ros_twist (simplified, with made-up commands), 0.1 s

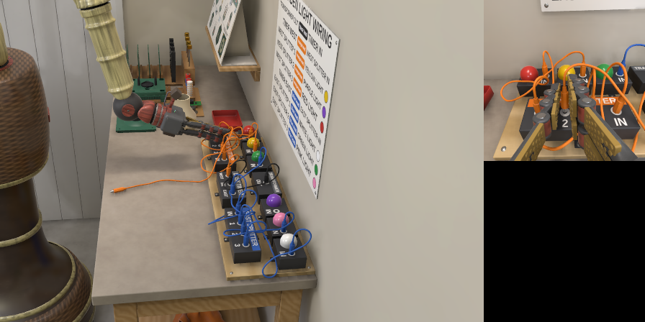R 669 -333 86, 92 -18 -34, -19 -98 2, 11. Base. Camera 215 -1670 831, 31 80 -51, 94 -34 5

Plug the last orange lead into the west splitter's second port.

twist: {linear: {x: -0.027, y: 0.003, z: -0.004}, angular: {x: 0.00, y: 0.00, z: 0.00}}
gripper: {position: 0.007}
cmd_vel: {linear: {x: 0.000, y: 0.000}, angular: {z: 0.00}}
